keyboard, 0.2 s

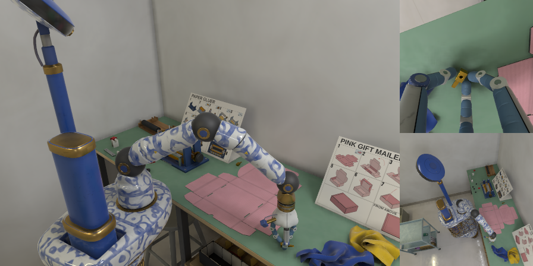R 252 897 952, -1 100 1, 7 -1 100, 19, tips 0 -28 147, 10 6 147, -10 6 146. Base. Camera 915, -2 43 90, 100 6 0

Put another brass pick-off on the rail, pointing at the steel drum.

> f1 x1
